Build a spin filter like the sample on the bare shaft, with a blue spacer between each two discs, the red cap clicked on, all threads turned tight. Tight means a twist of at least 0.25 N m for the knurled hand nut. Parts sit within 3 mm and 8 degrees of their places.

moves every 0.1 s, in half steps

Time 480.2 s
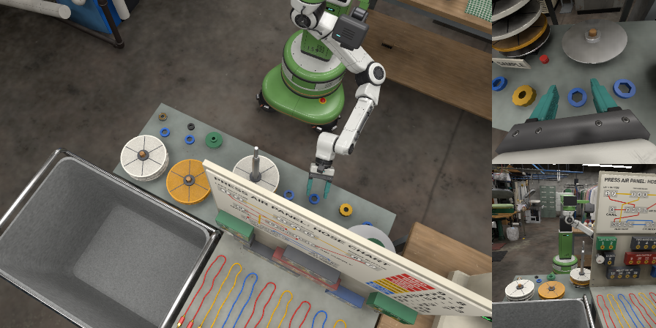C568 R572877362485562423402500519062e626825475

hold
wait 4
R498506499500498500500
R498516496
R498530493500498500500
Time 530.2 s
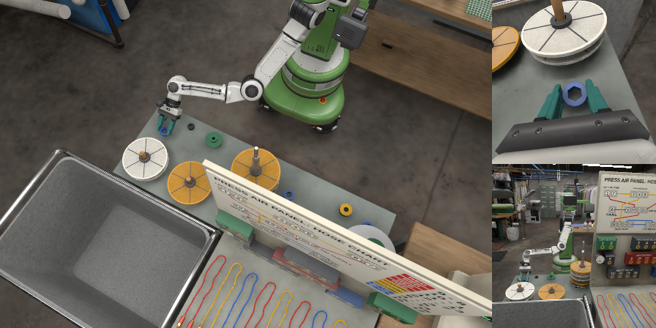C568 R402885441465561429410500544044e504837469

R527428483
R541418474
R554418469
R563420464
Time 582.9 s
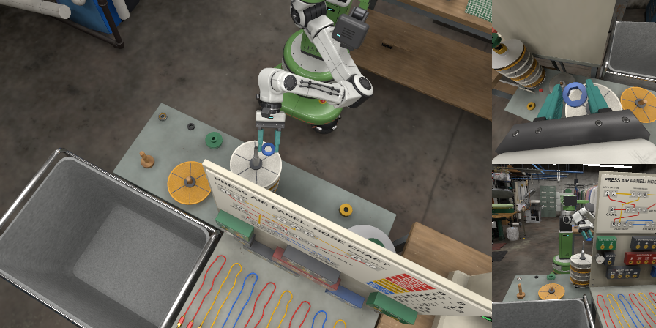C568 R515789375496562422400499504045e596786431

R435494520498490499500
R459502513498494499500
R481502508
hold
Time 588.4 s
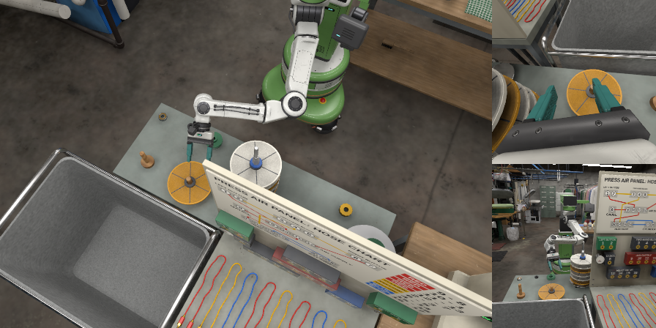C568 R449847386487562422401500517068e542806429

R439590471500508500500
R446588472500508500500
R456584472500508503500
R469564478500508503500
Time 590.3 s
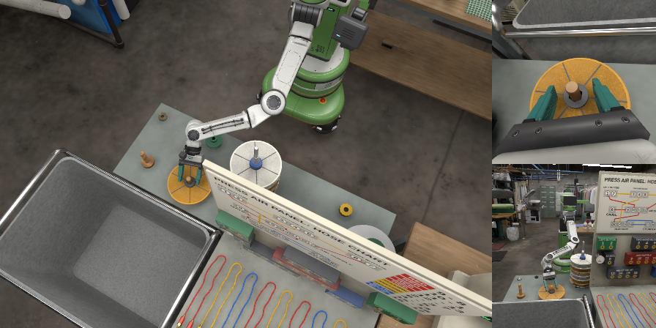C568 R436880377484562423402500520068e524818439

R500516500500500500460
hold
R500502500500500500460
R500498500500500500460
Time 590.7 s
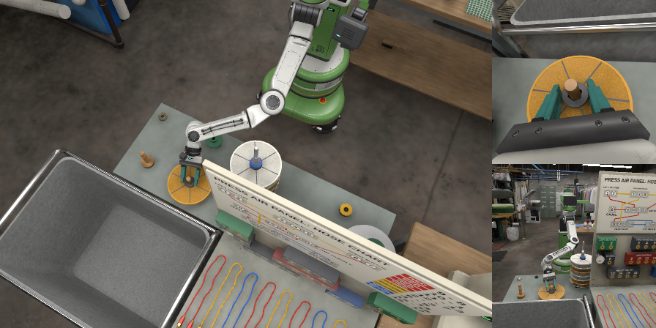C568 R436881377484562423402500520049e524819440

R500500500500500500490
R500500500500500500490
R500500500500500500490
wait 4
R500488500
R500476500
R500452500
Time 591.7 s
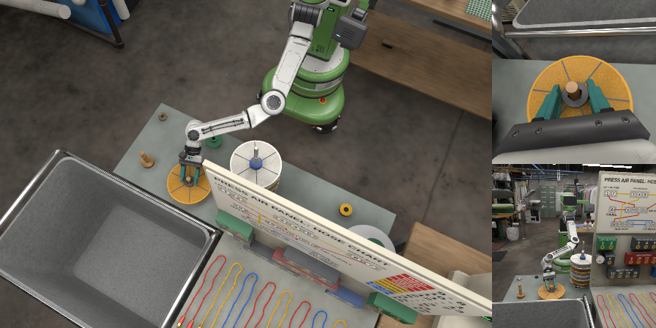C568 R436878377484562423402500521049e524818439

R500436500
R503422500
R504418501
R510408500
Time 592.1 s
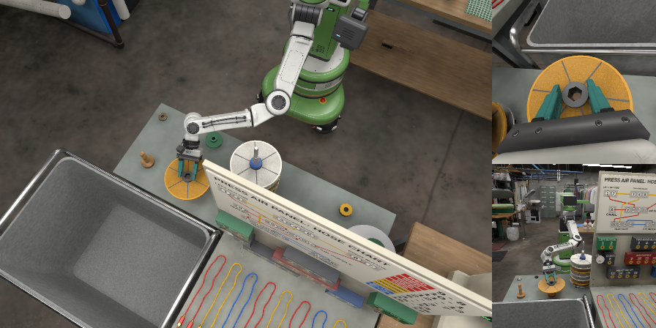C568 R437861377484562423402500521049e528812435

R518402500
R528398500e535452472
R537396499
R542394498
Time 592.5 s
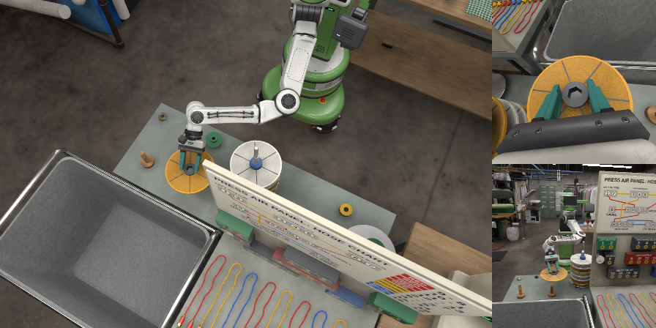C568 R443840377484562423402500521049e535803429

R547396499
R548396501
R548398501
R550398499
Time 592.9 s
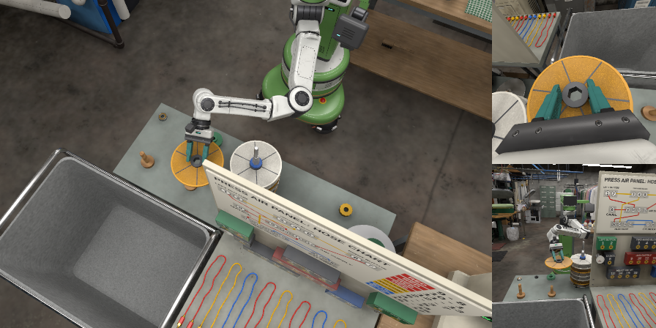C568 R453818377483562423402500521049e545794425

R551398500
R554400500
R557402500
R562406499
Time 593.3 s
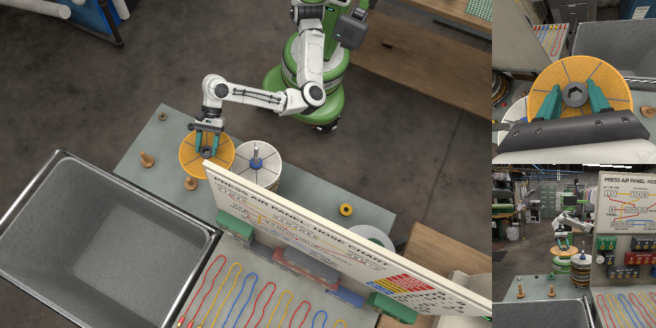C568 R465798377484562423402500521049e554784423

R567410500
R577422501
R588438502
R600460501
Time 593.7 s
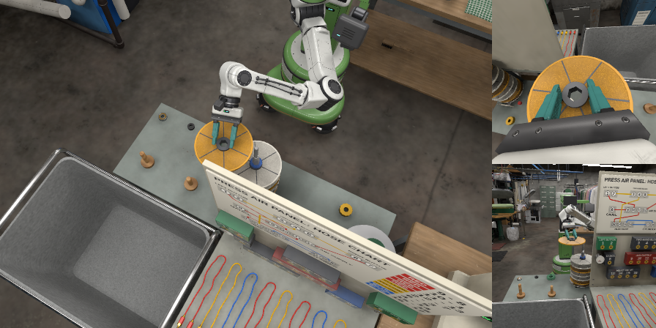C568 R482783378484562423402500521049e567776423

R605480500
R605500500500498500500e589530521
R597512501e579550523
R571514501e556544520
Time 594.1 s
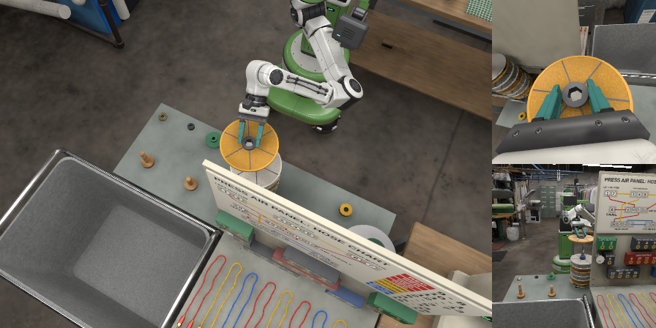C568 R503783378484562423402500520049e586782427

R546510501
R520506501
hold
R500500500
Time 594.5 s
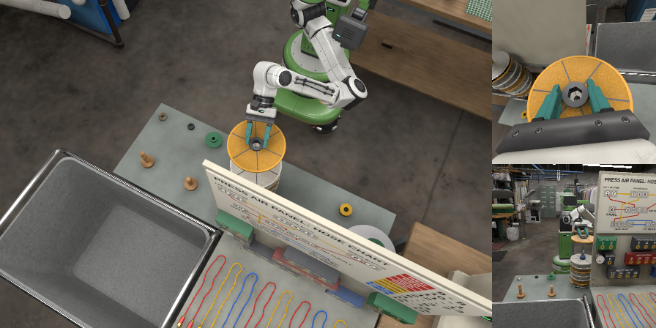C568 R507784378484562423402500520049e591785429

R500498500
hold
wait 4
R500508500
R500524503
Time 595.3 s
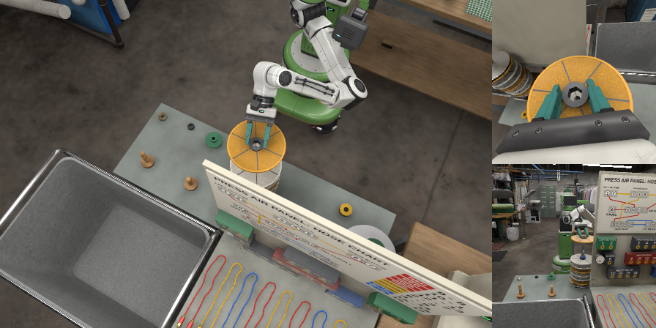C568 R507785378484562423402500520049e591785429

R500552503
R502576501500502500500
R501590498
R500590500
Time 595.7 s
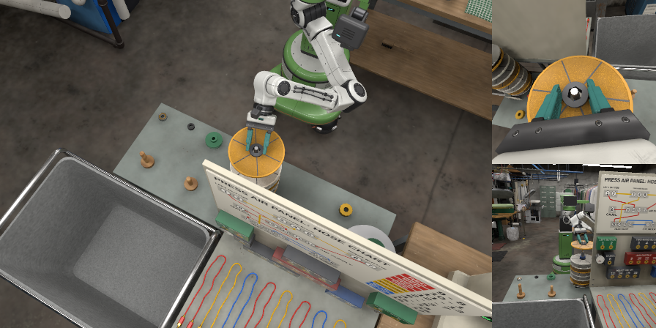C568 R507800378484562423402500521049e593795431

R499580502
R500564503
R502554501
R502546501
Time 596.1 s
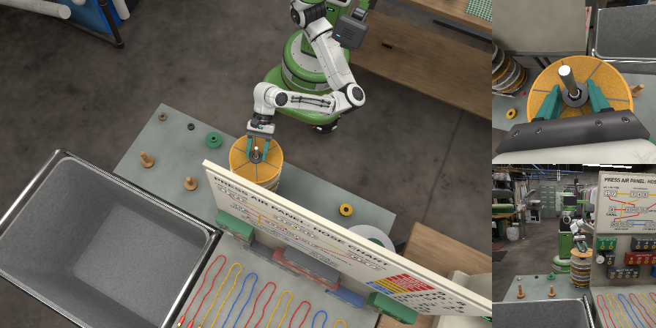C568 R507815378484562423402500521049e595805435

R499534502
R499520502
R500508500
hold
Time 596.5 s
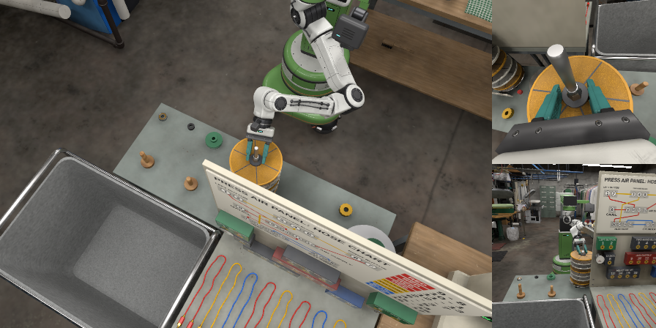C568 R507820378484562423402500521049e596808436

hold
R500500500500500500513
hold
hold
hold
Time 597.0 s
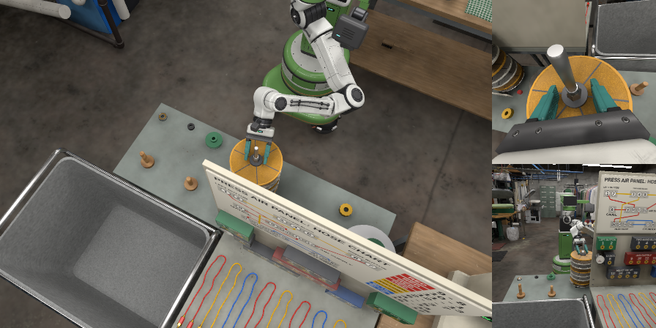C568 R507820378483562423402500521062e596808436

hold
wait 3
R501494508
R506486518
R516474531
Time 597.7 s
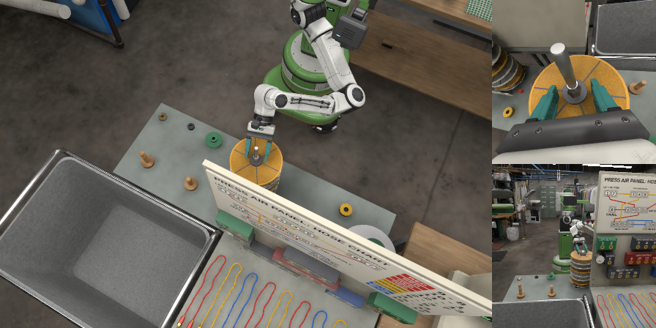C568 R508818380483562423402500521062e596807436

R530466542
R552466537500498500500
R576474521500498500506
R590484491500496500500
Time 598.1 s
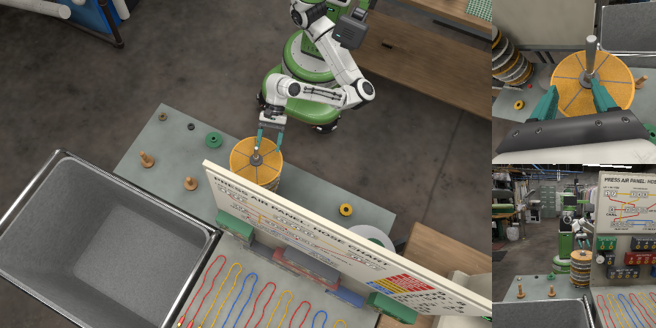C568 R521812386484561423402500520062e605805441

R593494465
R588504442500496500500
R584512432
R575524424500496500500
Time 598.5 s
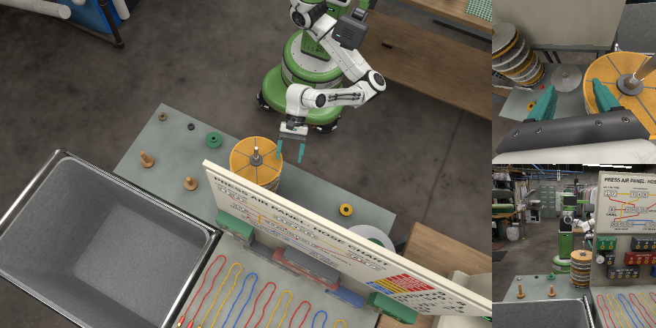C568 R539813374486562422402500517068e617806450

R566534422e512522523
R551546421500496500500
R543556422
R529568423498496499500
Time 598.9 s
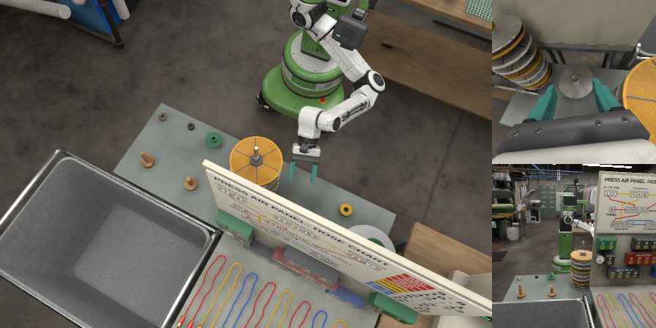C568 R550824357488562422401500515068e618811453

R519576425
R507580428500498500500
R498584429499496502500
R491586431
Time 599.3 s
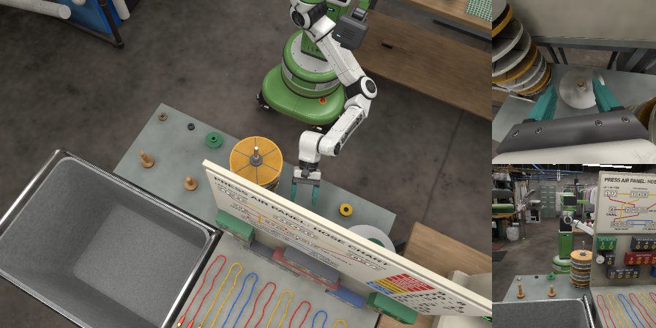C568 R551841341490562422401500512068e612816451

R488588436498498499500
R484588438498496499500
R479588440
R477586445500496500500
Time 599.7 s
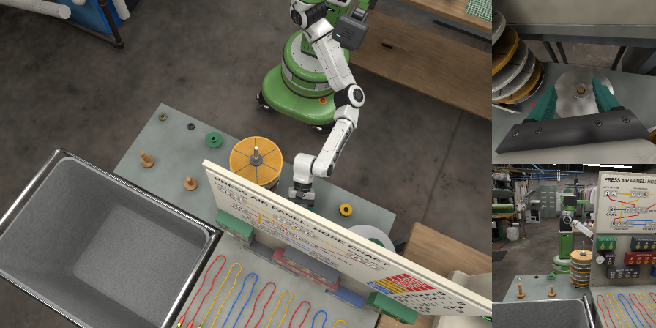C568 R548860328492562422400500510068e600820445

R479580452
R481562466
R487540481
R491518492
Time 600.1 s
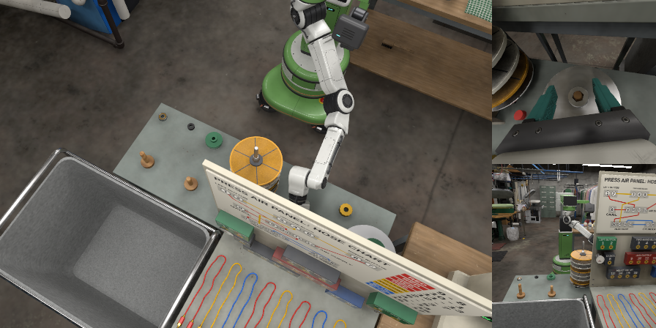C568 R545872322493562422400500509068e590821440

hold
hold
R499500502500498500500
hold
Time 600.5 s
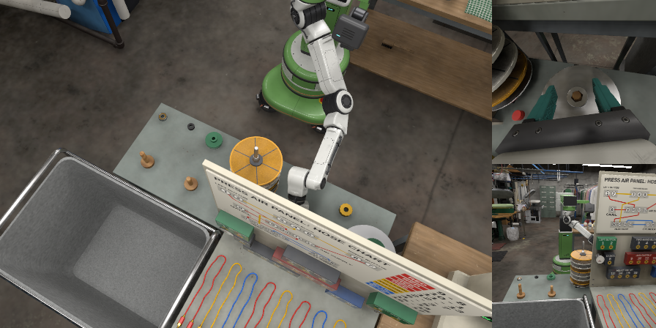C568 R545872322494562422400500508068e589821440

hold
R500498500
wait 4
R501506498
R501516496
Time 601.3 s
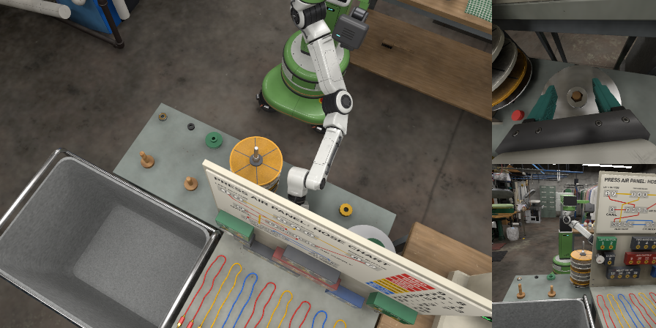C568 R545873321494562422400500508068e588821440

R498530493
R498538493
R498540493
R501536496500500500460
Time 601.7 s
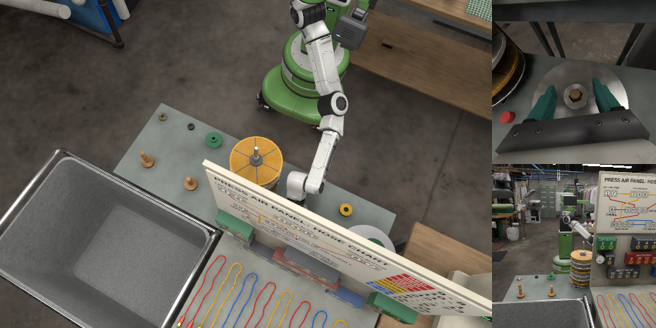C568 R545881320494562422400500508068e584822439

R498526499500500500460
R500516500499500502460
hold
R502502501500500500460
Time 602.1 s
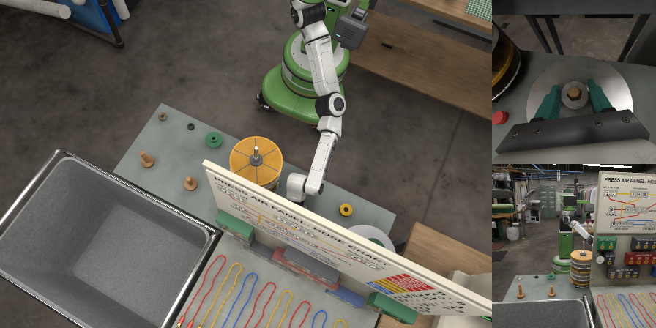C568 R545884320493561421400500508049e582823438

R500500500500500500460
R499500502500500500490
R499500502500500500490
R500500500500500500490
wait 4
R500490500
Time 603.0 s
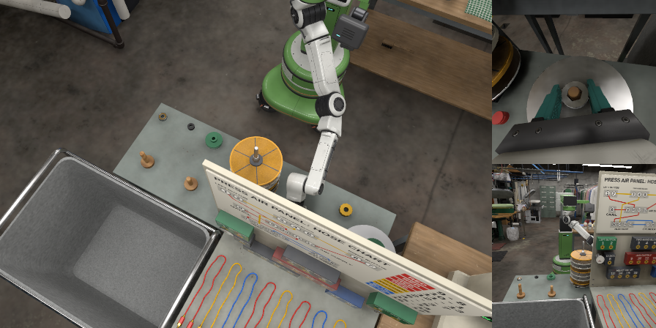C568 R545884320493561421400500508049e582823439

R500476500
R502450501
R506428502
R512408504
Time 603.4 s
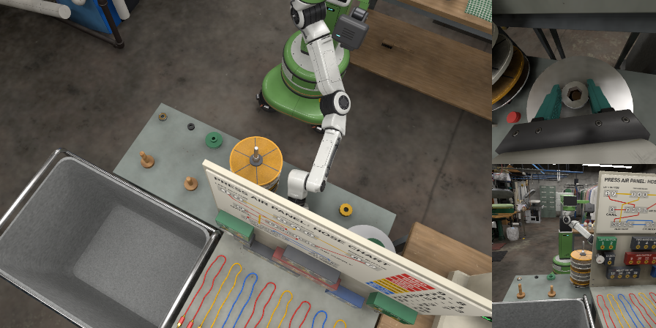C568 R546873320493562421400500508049e586821439

R514396509
R511390514
R506388518
R500388523
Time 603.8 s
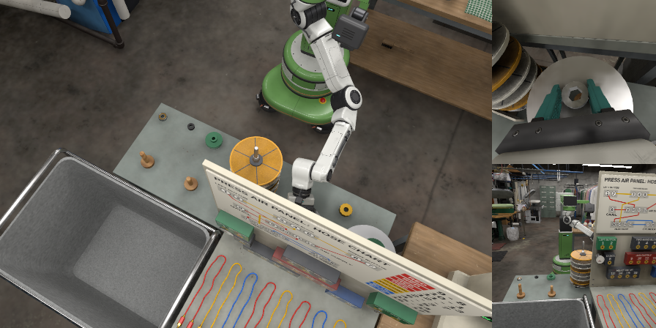C568 R547851324493562421400500508049e596815440

R493390525
R487392528
R482392532
R477392535
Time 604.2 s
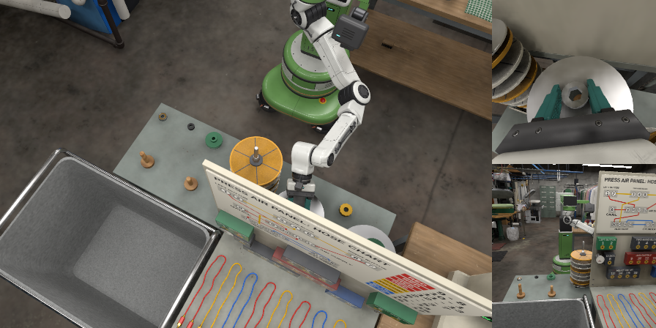C568 R544829330493562421400500508049e601807439

R473394537
R469398539
R466400542
R462404547
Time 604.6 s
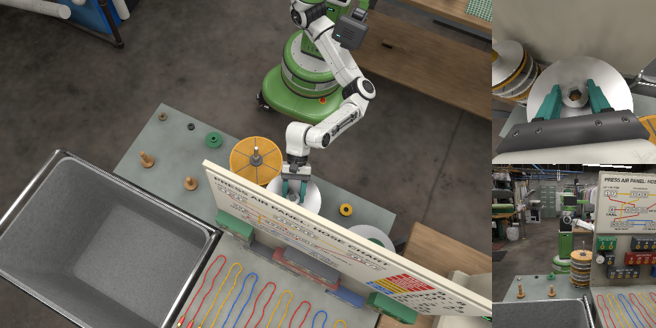C568 R538809339493562421400500508049e603797437

R460406550
R456410554
R451414558
R446428564e475464483
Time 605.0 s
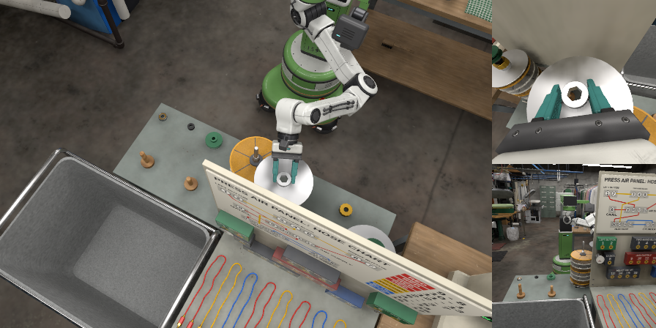C568 R529791350493562421400500508049e601787434

R441442573e464486481
R436464579e461496481
R433482582
R436498582
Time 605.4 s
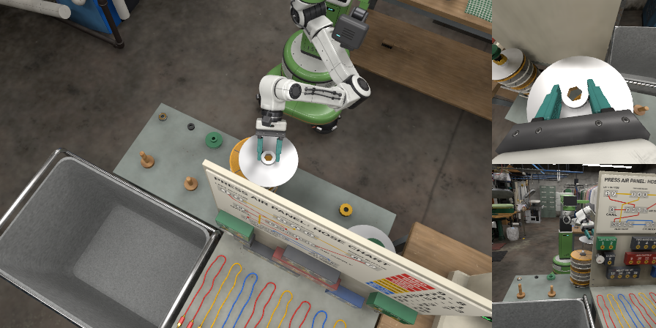C568 R516785367493561421400500508049e594785430

R441508576
R456510557
R473508537e487486494
R488504518
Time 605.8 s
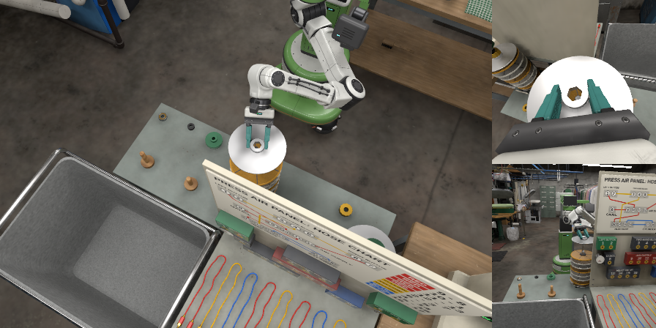C568 R508787377494561421400500508049e588784428

hold
hold
hold
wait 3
R499504502
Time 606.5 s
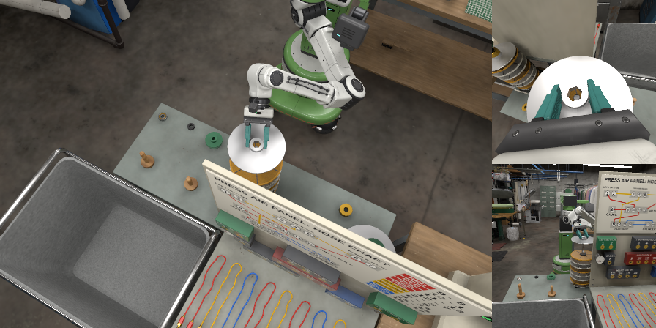C568 R508788378493561421400500508049e588783428

R499514502
R500536500500498500500
R500556500
R500574500
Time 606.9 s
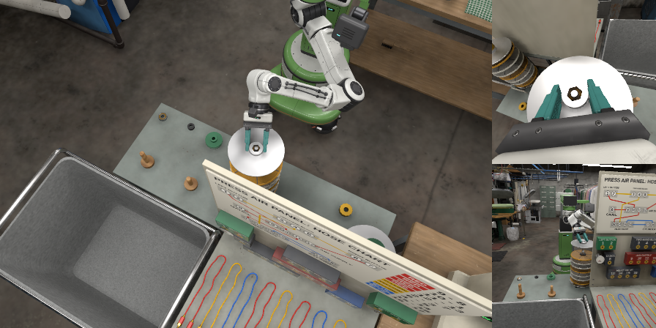C568 R507797378494562421400500507049e589788428

R500584503
R499578502
R499564502
R502546501
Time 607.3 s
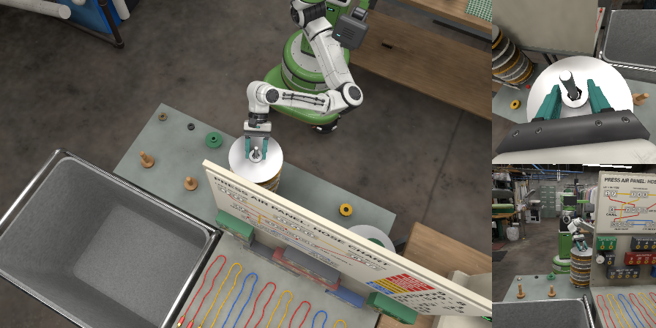C568 R507813377494562421400500507049e591798431

R500532503
R500518503
R502510501
R500502500
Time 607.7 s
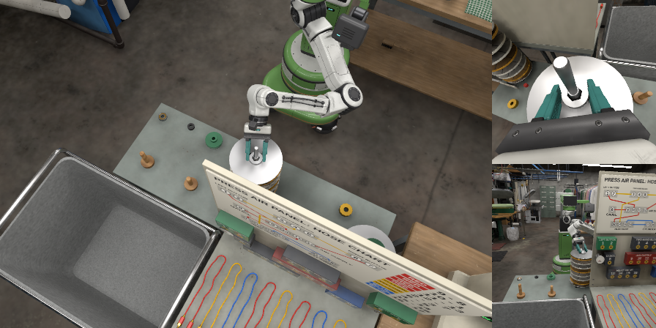C568 R507817378494561421400500507049e591801432

hold
hold
R500500500500500500512
hold
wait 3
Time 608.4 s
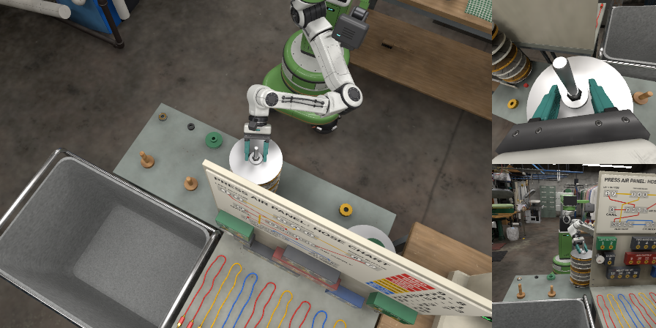C568 R507817377494562421400500507060e591801432

hold
hold
hold
R501494508
R502486520
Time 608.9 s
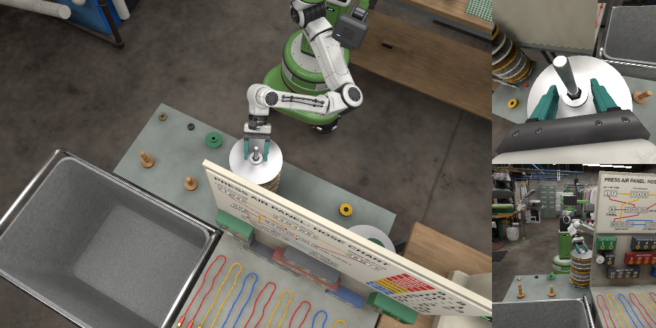C568 R507816379494562421400500507061e591801432

R512474536
R523464547
R550464546500498500500
R573470534500496500510
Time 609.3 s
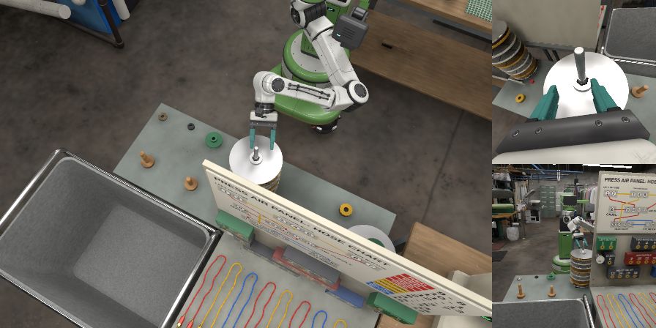C568 R515809387495561421400500507061e596798434

R593482509500494500500
R602494485500494500500
R606506470501492498500
R606516465501492498500
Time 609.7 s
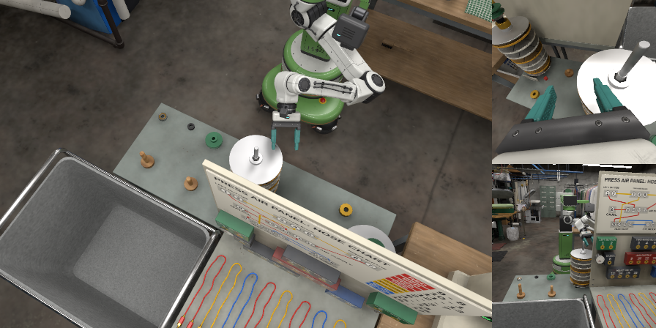C568 R536809384499561421400500502071e613799444

R601528461500494500500
R598538461500494500500e554538567
R590550462500494500500
R587560462500494500500
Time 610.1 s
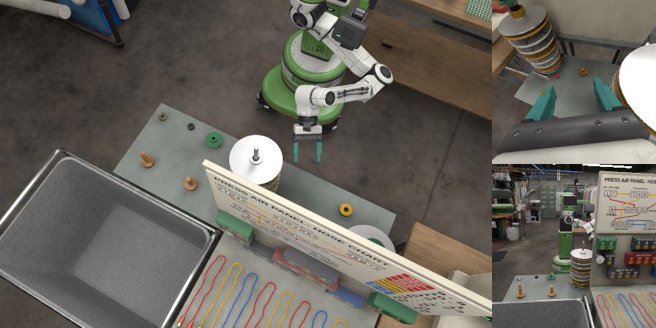C568 R556818376502562421400500497071e624806458

R581566463500494500500
R579570463500492500500
R576574464500494500500
R575576465500494500500
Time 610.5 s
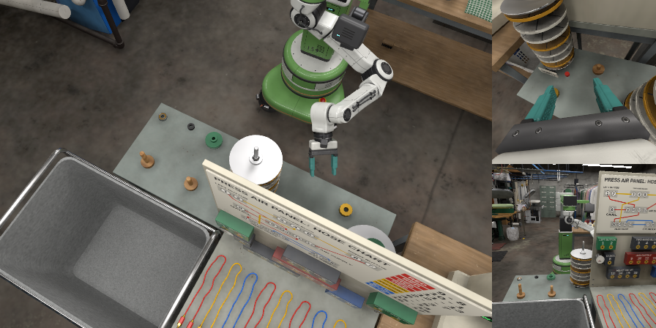C568 R573833368506562422400500493071e629813468

R572578466500494500500
R570578464500494500500
R570578464499494502500
R569580463500494500500
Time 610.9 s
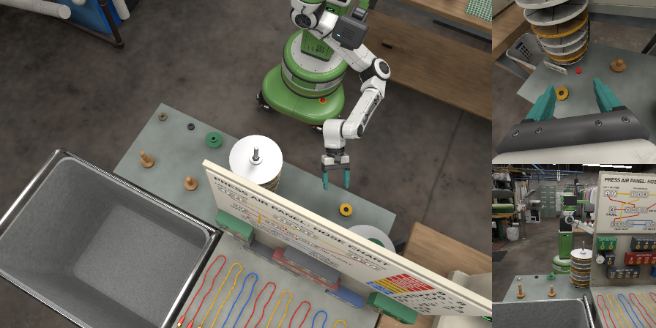C568 R588850360509562422401500488071e629820474

R566582463500494500500
R562584465500494500500
R556582466498492499500
R546580468e475528490
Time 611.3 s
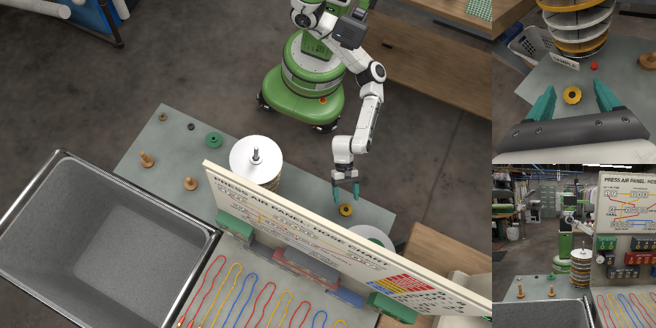C568 R601868352513562422401500483071e626824475

R532562477500496500500e479522491
R517538485e486512491
R505516494500498500500e492504494
hold
